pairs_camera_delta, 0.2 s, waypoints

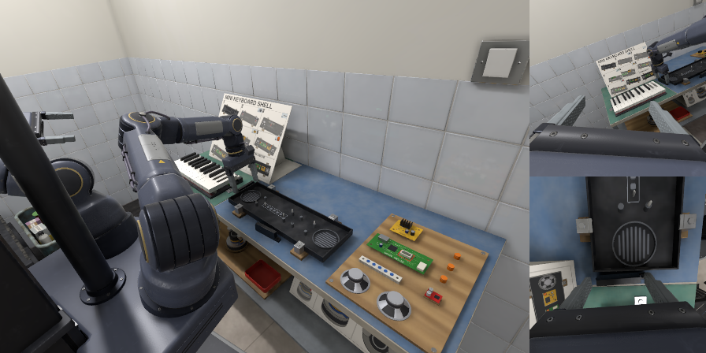R -70 27 1001, 22 89 39, -69 43 -58, 90. L -639 -163 890, 86 -14 49, 43 72 -55, 110. Base. Camera 546, -10 -86 -51

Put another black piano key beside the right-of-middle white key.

R: position x=+1 y=+3 z=+2 | L: position x=+0 y=+0 z=+0 rotation rx=+0.1 ry=+0.0 rz=+0.0 | base forward=+0 left=+0 turn_left=+0.0
